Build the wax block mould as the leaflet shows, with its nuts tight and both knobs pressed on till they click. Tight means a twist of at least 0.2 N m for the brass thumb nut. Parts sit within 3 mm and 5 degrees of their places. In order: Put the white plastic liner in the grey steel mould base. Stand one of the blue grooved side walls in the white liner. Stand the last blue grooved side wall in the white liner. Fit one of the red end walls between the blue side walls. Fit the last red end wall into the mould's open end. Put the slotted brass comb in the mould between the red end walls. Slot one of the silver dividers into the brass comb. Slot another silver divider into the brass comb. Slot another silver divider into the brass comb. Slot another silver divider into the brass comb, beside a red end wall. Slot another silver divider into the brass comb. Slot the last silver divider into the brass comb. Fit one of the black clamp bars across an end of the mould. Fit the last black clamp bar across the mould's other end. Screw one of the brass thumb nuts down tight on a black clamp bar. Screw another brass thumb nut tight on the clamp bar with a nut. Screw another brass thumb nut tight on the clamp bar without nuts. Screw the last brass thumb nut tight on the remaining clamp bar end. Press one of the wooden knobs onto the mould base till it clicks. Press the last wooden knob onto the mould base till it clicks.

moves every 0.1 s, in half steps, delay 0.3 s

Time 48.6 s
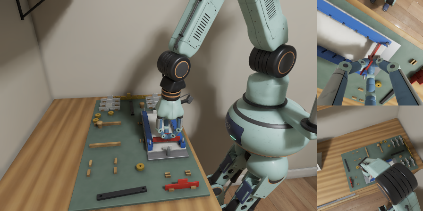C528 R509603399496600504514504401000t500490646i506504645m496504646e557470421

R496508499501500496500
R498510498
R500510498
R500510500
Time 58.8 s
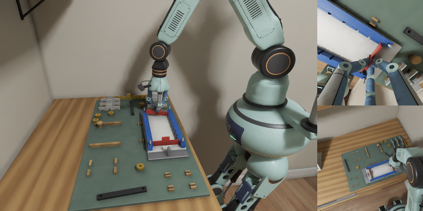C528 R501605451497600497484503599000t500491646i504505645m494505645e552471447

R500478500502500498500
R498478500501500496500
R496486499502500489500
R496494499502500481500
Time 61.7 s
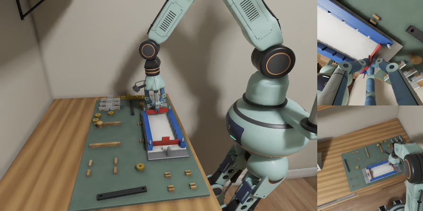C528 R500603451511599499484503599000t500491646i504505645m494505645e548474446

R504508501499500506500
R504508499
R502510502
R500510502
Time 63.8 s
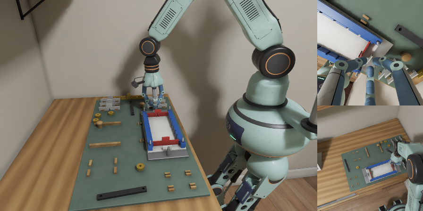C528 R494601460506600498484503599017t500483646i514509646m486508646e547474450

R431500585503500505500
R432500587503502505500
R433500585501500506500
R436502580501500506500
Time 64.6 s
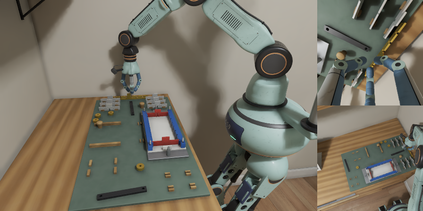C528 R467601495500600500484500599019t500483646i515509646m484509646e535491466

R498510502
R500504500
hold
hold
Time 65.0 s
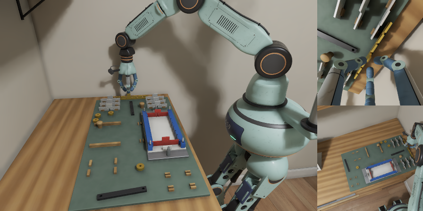C528 R463604500499600501484499599019t500483646i515509646m484509646e532497470

R502514498500500502500
R502528498
R502534500
R500530500
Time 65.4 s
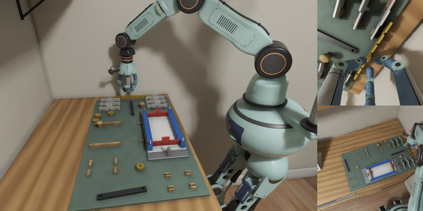C528 R463605500499600501484499599019t500483646i515509646m484509646e532497470

R500522500
R500510500t500504500i496498500m504498500
R500502500
Rt500504500i496497500m504498500
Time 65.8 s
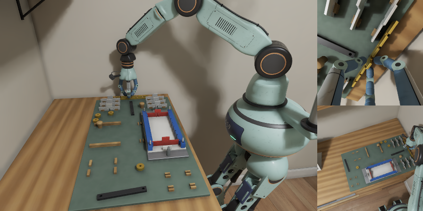C528 R463612500499600501484499599019t500483646i515509646m484509646e530500471

Rt500504500i496497500m504498500
Rt500504500i496497500m504498500
Rt500499500i495497500m504497500
Rt500499500i495497500m499500500
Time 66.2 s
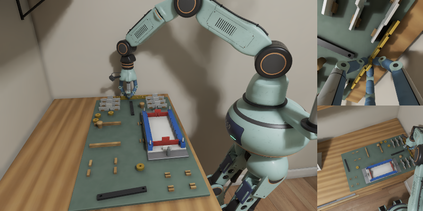C528 R463612500498600501484499599010t500487646i511507647m489507647e530501471

Ri494496499
Rt500506498i494496496m506496497
Rt500514493i485490488m517490490
Rt500521488i478486481m524486482
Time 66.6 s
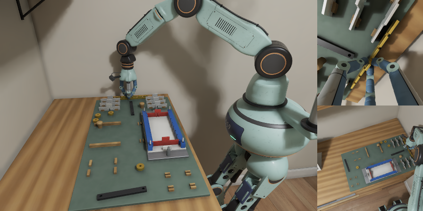C528 R463612500498600501484499599007t500486647i508505648m490506647e530501471

R500500500t500521487i477485480m524486481
R500496500
R500482500
R500464500
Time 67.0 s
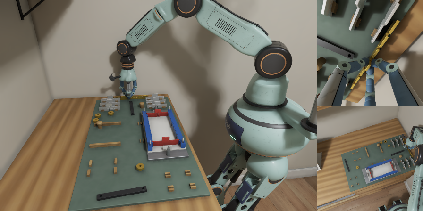C528 R463613500498600501484499599000t500489646i504504645m494504645e530501471

R503450495500498502500
R508444488500492500500
R515448473500482500500
R522458457500472500500
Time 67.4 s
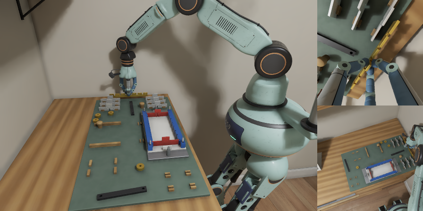C528 R463607499498600501484499599000t500489646i504504645m494504645e531499470

R536472434502456498500
R548486413502442498500
R552494404502434498500
R554498404501434496500
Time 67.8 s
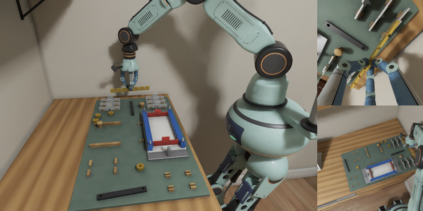C528 R467597492497600501468498595000t500489646i504504645m494504645e536489466

R554500404501434496500
R554500402501434496500
R554498402501432496500
R554498404499434496500
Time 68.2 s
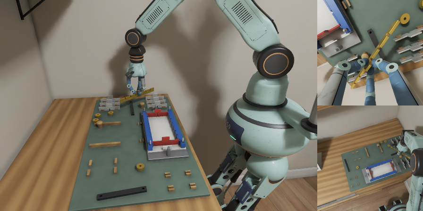C528 R480596468499600502422497563000t500489646i504504645m494504645e545477453

R554500404499434496500
R554500404501434496500
R553500406501438496500
R547504411499440496500
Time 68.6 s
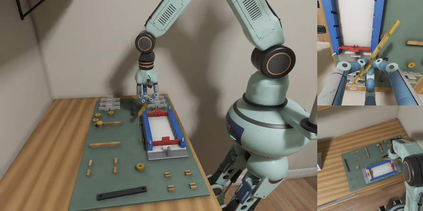C528 R492597447500600504401499516000t500489646i504504645m494504645e552471442

R537512431499452496500
R527520452499466496500
R514522477497484496500
R504518491498494498500
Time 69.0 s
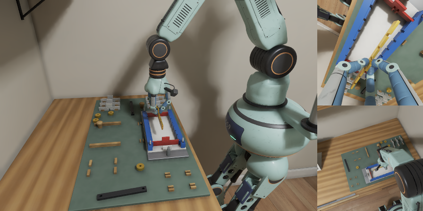C528 R501597429500600505403501476000t500489646i504504645m494504645e556468436

hold
hold
hold
R498500502500508498500
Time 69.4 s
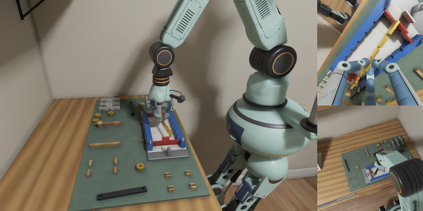C528 R504602424501600504406503465000t500489646i504504645m494504645e555469432

R499502504500514498500
R499502504500516498500
R498500502500516500500
R498500500500518500500
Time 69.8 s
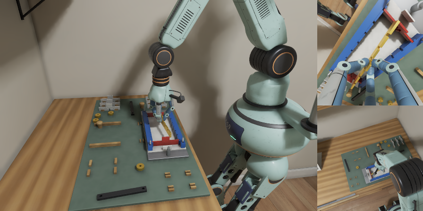C528 R504602425502600504405503470000t500489646i504504645m494504645e554470433

R500500500500518500500
R500502500500512500500
R500504500500506500500
R500504500
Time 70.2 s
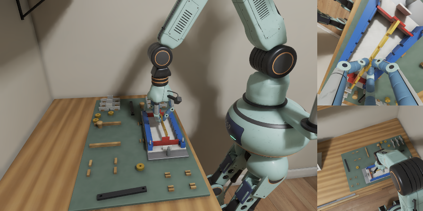C528 R504602425503600504402504481000t500489646i504504645m494504645e554470433

hold
hold
hold
R498504500
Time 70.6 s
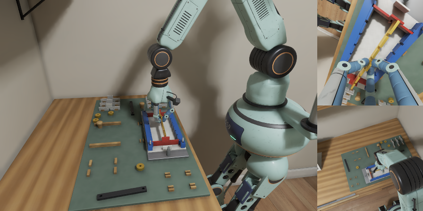C528 R504603425503600503401504485000t500489646i504504645m494504645e553471433

R498508500
R500506500
R504502501
R506502501498498500500
R506502501
R504504499498500500500
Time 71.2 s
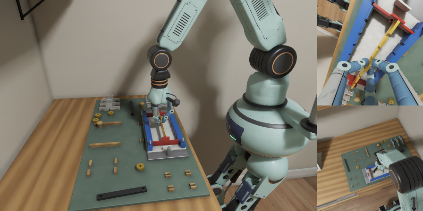C528 R503604425503600503401503485000t500489646i504504645m494504645e552471433

R502504498498502500500
R496504499
R491502498498498498500
R494502499
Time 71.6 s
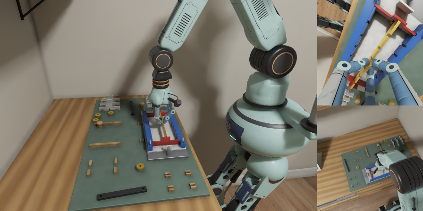C528 R505605425503600502401503484000t500489646i504504645m494504645e552471433

R500504502498500500500
R504506501
R502506502
R500508502498500500500
